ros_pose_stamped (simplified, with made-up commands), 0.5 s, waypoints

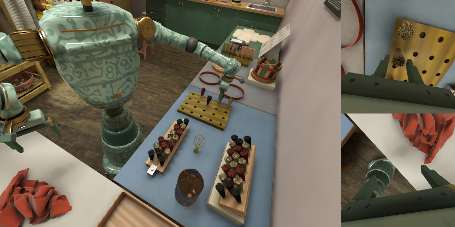R 312 -341 207, 1 0 -100, 0 -100 0, 110. L 403 596 92, 1 1 -100, 44 -90 0, 42. Base. Camera 827 -158 710, -54 44 -72, 57 82 6
right_pose: {position: {x: 0.3121, y: -0.3411, z: 0.2067}, orientation: {x: -1.000, y: 0.000, z: -0.003, w: 0.002}}
right_gripper: {position: 0.1100}
left_pose: {position: {x: 0.4025, y: 0.5962, z: 0.0917}, orientation: {x: -0.974, y: -0.225, z: -0.007, w: 0.002}}
left_gripper: {position: 0.0422}
base: {forward: 0.0000, left: 0.0000, turn_left: 0.000}

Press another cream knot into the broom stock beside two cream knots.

right_pose: {position: {x: 0.3123, y: -0.3412, z: 0.2066}, orientation: {x: -1.000, y: 0.000, z: -0.003, w: 0.001}}
left_pose: {position: {x: 0.4024, y: 0.5960, z: 0.0921}, orientation: {x: -0.974, y: -0.225, z: -0.006, w: 0.002}}
left_gripper: {position: 0.0000}
base: {forward: -0.0001, left: 0.0001, turn_left: 0.001}
